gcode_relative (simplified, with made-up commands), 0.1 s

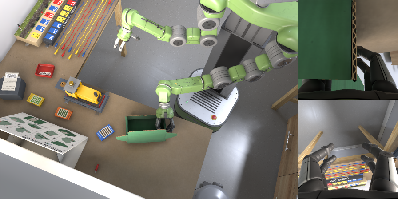R 328 -595 932, 14 -22 -97, 98 14 11, 68, tips 18 -42 147, 18 42 146, -18 42 146, -18 -42 146. L 631 -92 861, 59 44 -68, -60 80 0, 5, tips 19 10 144, 18 -10 145, -18 -10 144, -18 10 144. Base. Camera 1019 27 2281, -33 -19 -92, -55 84 2

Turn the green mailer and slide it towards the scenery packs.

T1 G91 G1 X0.0 Y0.0 Z0.0 A0.0 B0.0 C0.0 S68.1
T2 G91 G1 X-0.3 Y-0.5 Z3.6 A0.0 B0.0 C0.0 S6.1
